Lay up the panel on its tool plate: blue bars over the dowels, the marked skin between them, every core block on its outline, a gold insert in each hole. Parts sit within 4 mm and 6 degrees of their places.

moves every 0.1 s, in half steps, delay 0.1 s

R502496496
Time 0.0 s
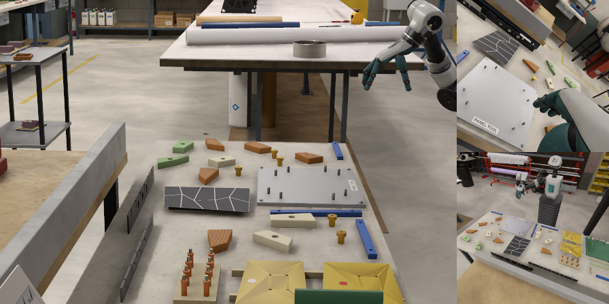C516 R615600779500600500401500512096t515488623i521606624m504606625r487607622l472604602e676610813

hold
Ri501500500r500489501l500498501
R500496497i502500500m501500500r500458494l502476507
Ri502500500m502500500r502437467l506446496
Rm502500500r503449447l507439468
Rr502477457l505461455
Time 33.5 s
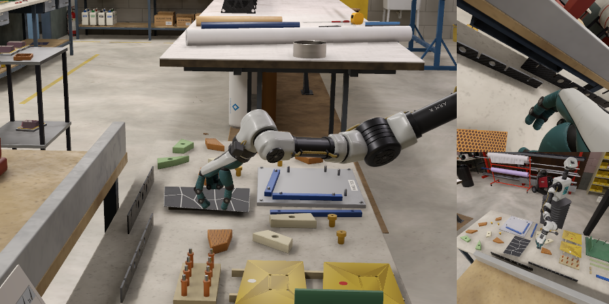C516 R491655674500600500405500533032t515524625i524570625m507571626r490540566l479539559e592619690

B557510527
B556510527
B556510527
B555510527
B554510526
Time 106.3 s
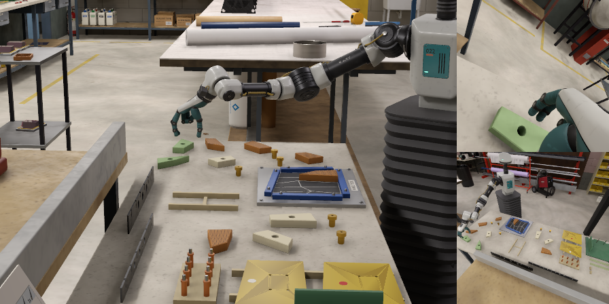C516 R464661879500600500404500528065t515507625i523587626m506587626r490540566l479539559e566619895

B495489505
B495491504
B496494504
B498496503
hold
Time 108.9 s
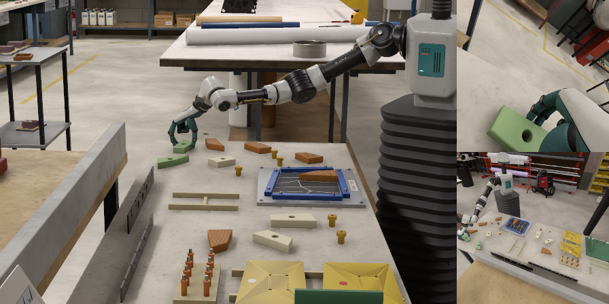C516 R461670881500600500404500527049t515512625i523576626m506577625r490540566l479539559e564621895

Rt500502500i500499500m500498500
Rr500500499l500500499
hold
Ri500500499
hold
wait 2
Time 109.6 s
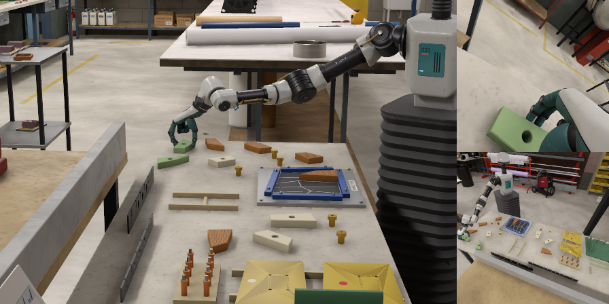C516 R461670881500600500404500527048t515512625i524575625m506576625r490540565l478539559e564621895

R504476499
R508458494500498500500
R520440473498488501500
R536442448500478500500t501502500
R551452423500468500500
R557470411500462500500
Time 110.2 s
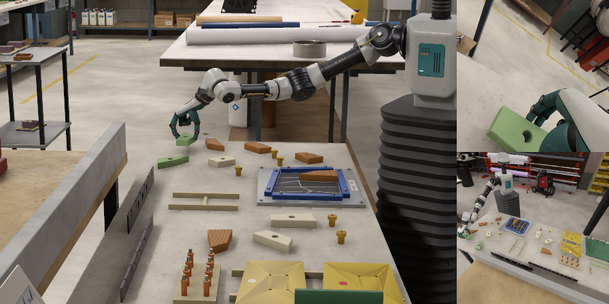C516 R464661876499600500402499520048t515512625i524575625m506576625r490540565l478539559e564621901

R563484405499458498500
R562490403499458498500t500502500
R562494400499458498500
R562496403500458500500
R560496404500460500500t499501500
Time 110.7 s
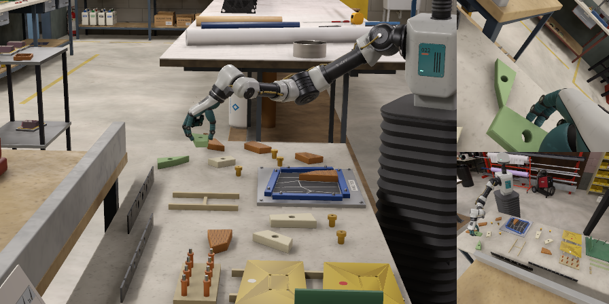C516 R478658852500600500401500485048t516513625i524575625m506576625r490540565l478539559e568625902

R562496403499460498500
R562496403499460498500
R562496403500458500500
R562496403498458501500
R562496403497458500500
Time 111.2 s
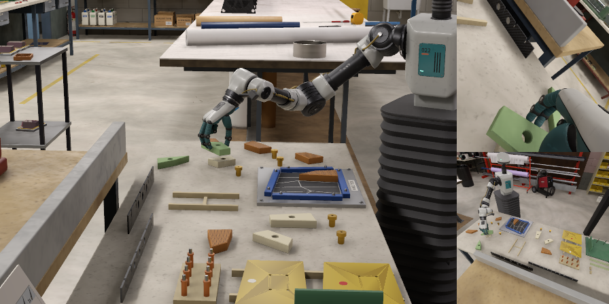C516 R494658825500600500414500449048t515512625i524575625m506576625r490540565l478539559e573634887

R560496404499460498500
R557494407500460500500
R552496417500464500500
R543496436500472500500
R527496462498484501500
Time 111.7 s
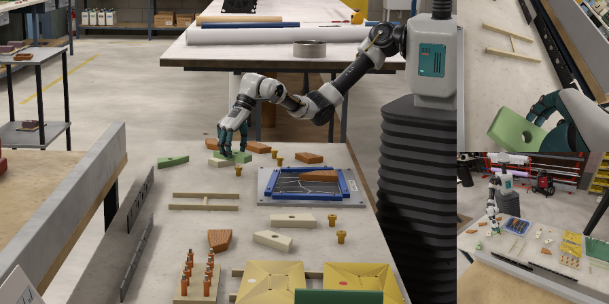C516 R506658804500600500434500425048t515512625i524575625m506576625r490540565l478539559e577637873

hold
Rt500502500
R501496502499500498500
hold
hold
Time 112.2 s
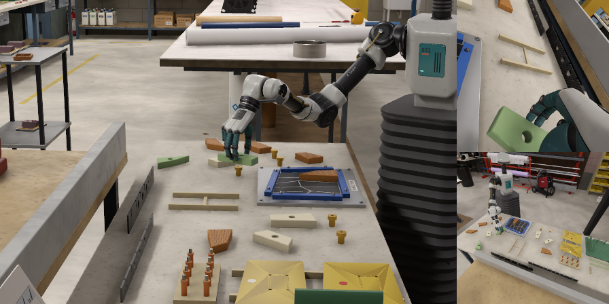C516 R509658799500600499439500420048t515513625i524575625m506576625r490540565l478539559e578637869

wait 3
R501496502
hold
hold
Rt501501500
hold
hold
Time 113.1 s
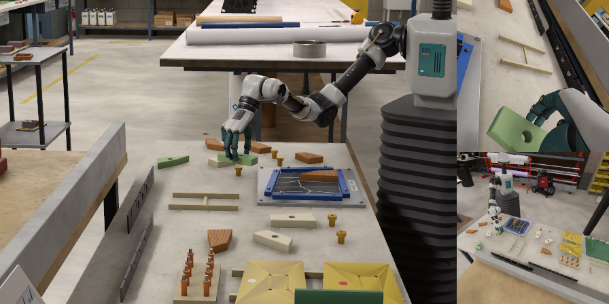C516 R509658799500600499439500420048t515513625i524575625m506576625r490540565l478539559e578637869

hold
R503498500t500501500
Re503490498
Re506484498
Rt499501500e509478499
R504500502e509478499
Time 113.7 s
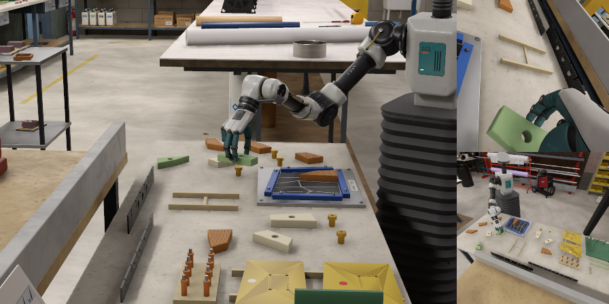C516 R509658799500600499439500420048t516513625i524575625m506576625r490540565l478539559e579635869

Re509472499
Rt500502500e512468499
R503498500501500502500e513464498
Re512462496
Re512460496
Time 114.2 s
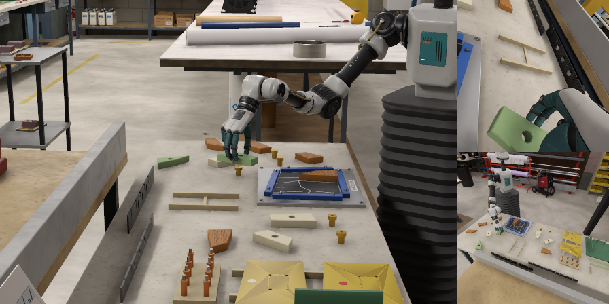C516 R509658799500600500439500420048t515513625i524575625m506576625r490540565l478539559e582627869

Re510458498
Re510456498
Re509454496
Re508454494
Re508454494
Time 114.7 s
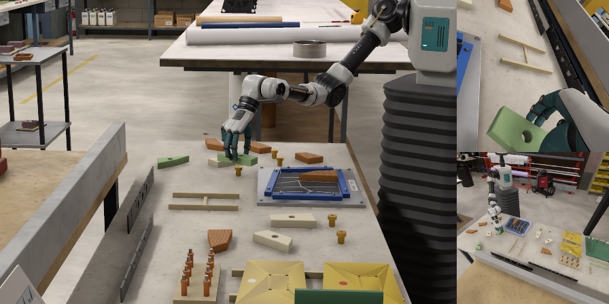C516 R509658799500600500439500420048t515513625i524575625m506576625r490540565l478539559e585616868

Re507452493
Re504452492
R503496500e503450490
Re503450490
Re502448489
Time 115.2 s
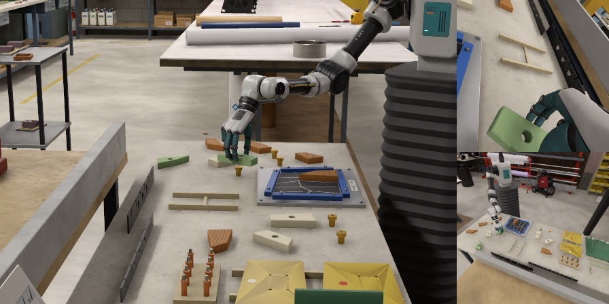C516 R509658799500600500439500420048t515513625i524575625m506576625r490540565l478539559e587604866

Re501452487
R503494500e500460490
Re499470491
Re498476494
hold
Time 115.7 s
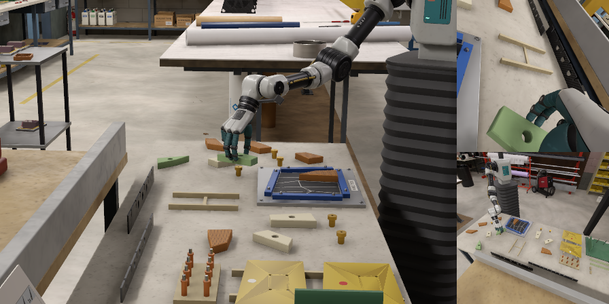C516 R509658799500600500439500420048t515513625i524575625m506576625r490540565l478539559e587596864

Re498486497
hold
R503492500
hold
hold
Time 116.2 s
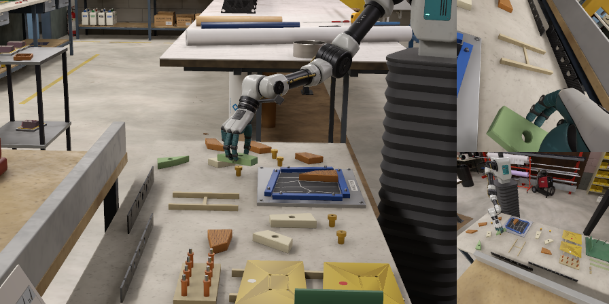C516 R509658799500600500439500420048t515513625i524575625m506576625r490540565l478539559e588594863

hold
hold
B498499507
B494498519
B488497535
B483495549
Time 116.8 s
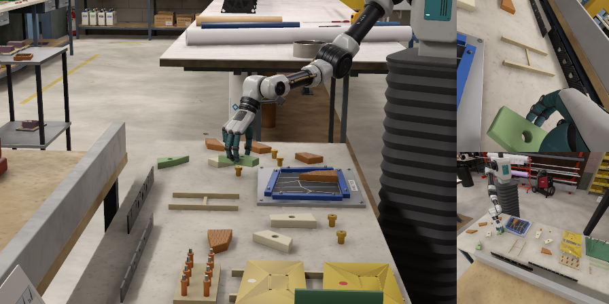C516 R510658796500600500441500419048t515513625i524575625m506576625r490540565l478539559e588594862

B480493561
B477492570
B475492575
B474492578
B476492575
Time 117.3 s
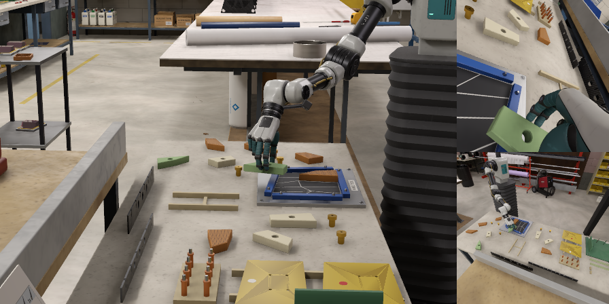C516 R535658771500600500462500407048t515513625i524575625m506576625r490540565l478539559e596594852

B477492572
B479492564
B482494553
B487496540
B492498524
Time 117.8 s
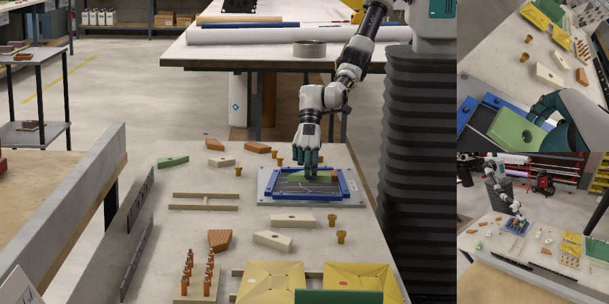C516 R563658752500600500484500401048t515513625i524575625m506576625r490540565l478539559e603594845

hold
hold
hold
hold
hold
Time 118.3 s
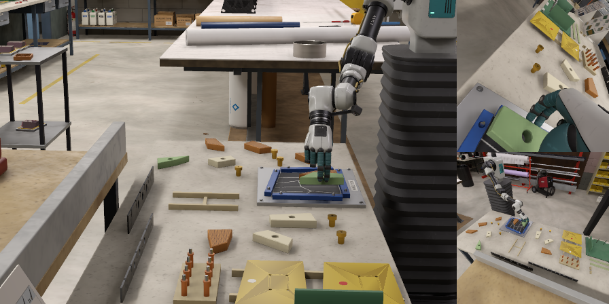C516 R567658750500600500487500401048t515513625i524575625m506576625r490540565l478539559e604594845

hold
hold
hold
hold
R502508496500498503500
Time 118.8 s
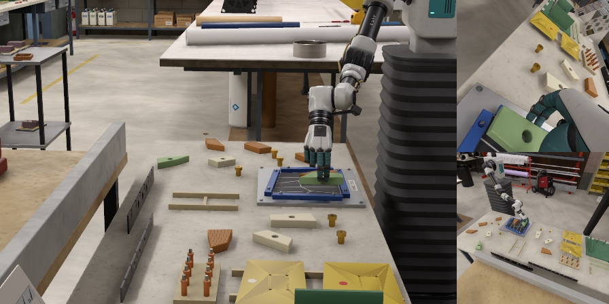C516 R567658750500600500487500401048t515513625i524575625m506576625r490540565l478539559e604594845

R501520494501496504500
R501526494
R500522497
R503522500
R502518503
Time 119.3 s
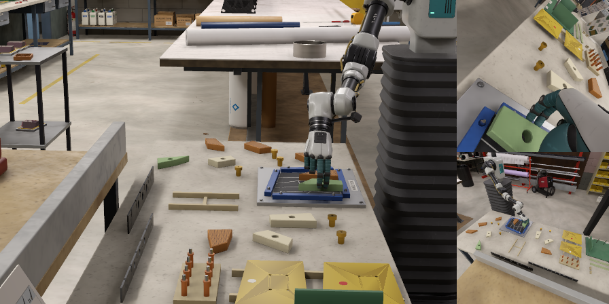C516 R567664749498600500489500401048t515513625i524575625m506576625r490540565l478539559e605589839

R502510503t500501500
Rt500499500i500501500m500501500
Rt500496500i500504500m500504500
Rt500494500i500506500m500506500
Rt500496500i500508500m500507500r500500501
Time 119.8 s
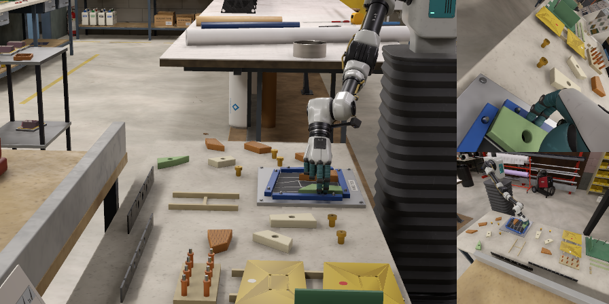C516 R567666749498600500489500401050t515512625i524576625m506577625r490540565l478539559e606588837

Rt500499499l500500501
hold
hold
Rl501500500
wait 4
R503494505
hold
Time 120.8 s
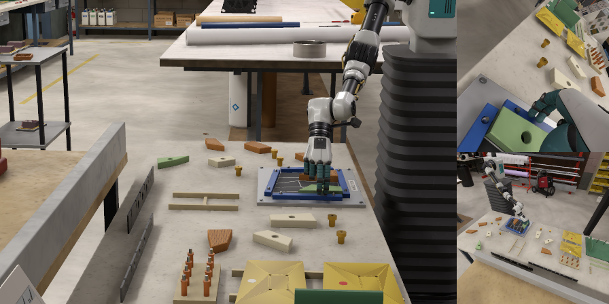C516 R567666749498600500489500401060t515509624i524584625m506584625r490540566l479539559e606588837

hold
hold
R495476511500502500500
R486458522500506500500
R462462551500514500500
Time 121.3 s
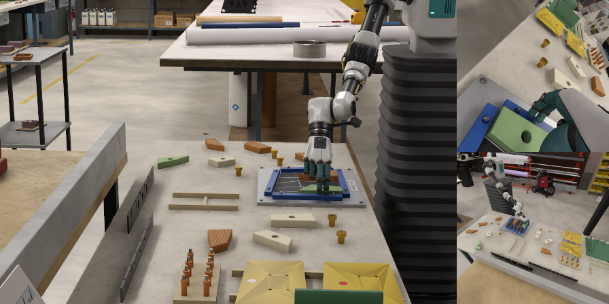C516 R567665749498600500488500401060t515509624i524584625m506584625r490540566l479539559e605590839

R444478573500522500500t500495500i500506500m500506500
R430492588500526500500t500484500i500514501m500517500
R427494588500526500500i500512501m500515500
R429498587500526500500t500490500i500509500
R430498585500528500500i500504499
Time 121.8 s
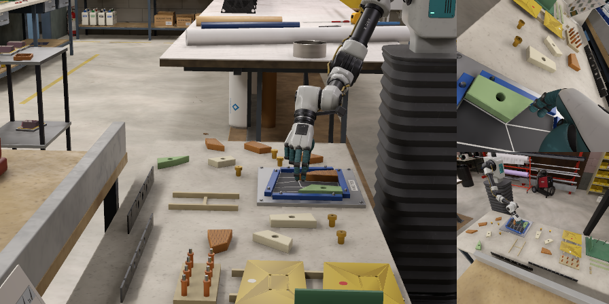C516 R553660766498600501471500404087t515496624i524597626m506598626r490540566l479539559e596600860

R430498585500528500500
R429496587500526500500i500501500
R429496587499526498500
R428496589499528498500
R427496588500528500500
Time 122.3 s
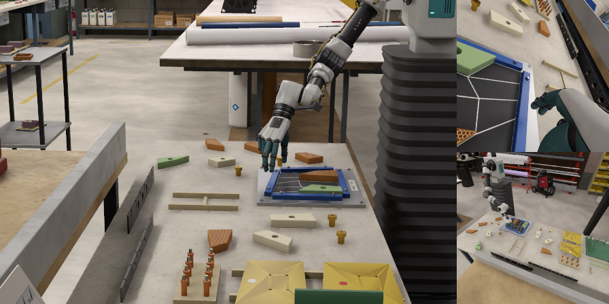C516 R535660787499600500450500413093t515493624i524601625m506600625r490540566l479539559e583599879

R429496587500528500500
R430496585500526500500
R429496587500526500500
R429496587500526500500
R429498587500528500500
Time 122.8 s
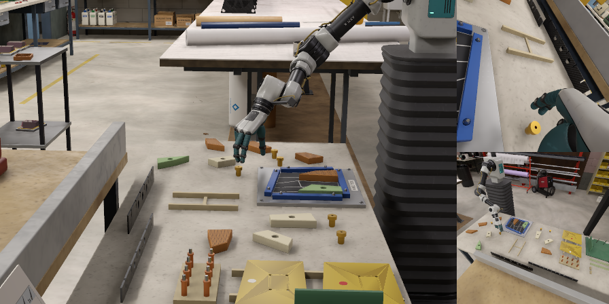C516 R515660811500600500429500429093t515493624i524600626m506600625r490540566l479539559e570588898

R430496585500528500500
R431496583500526500500
R441496573500522500500
R454496559501518502500
R474496536501512502500
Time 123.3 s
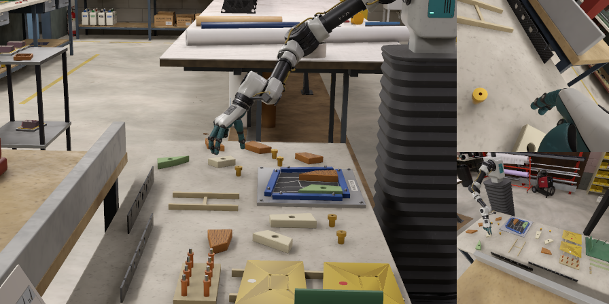C516 R498661831500600500416500446093t515493624i524600626m506600625r490540566l479539559e564579905

hold
hold
hold
hold
hold
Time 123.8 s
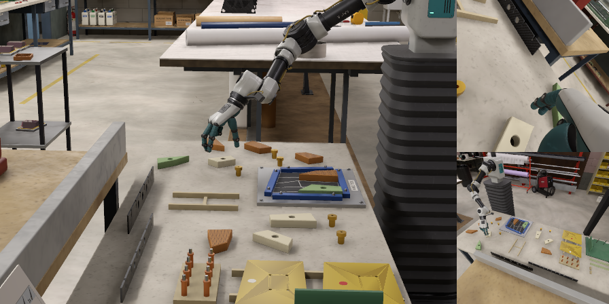C516 R495660834500600500414500449093t515493624i524600626m506600625r490540566l479539559e564579905

R505498497
hold
hold
hold
R504516502
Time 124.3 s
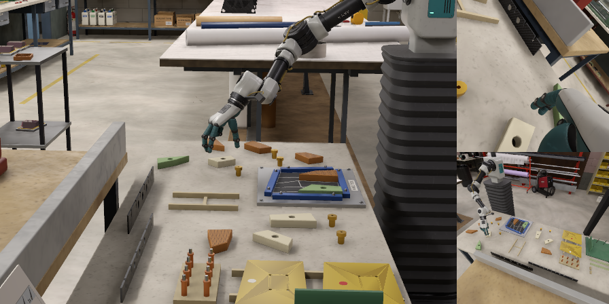C516 R496661834500600500414500449093t515493624i524600626m506600625r490540566l479539559e564580905

R505538504
R506546501
R504536499500500500500
R504520499
hold
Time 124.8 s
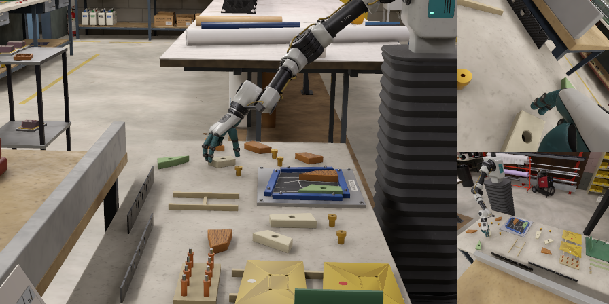C516 R496670834500600500414500449093t515493624i524600626m506600625r490540566l479539559e569587900

R503496500
R503496500t500505500i500496500m500495500
hold
Rt500505500i500496500m500495500
Rt500504500i500496500m500495500
Rt500505500i500496500m500495500
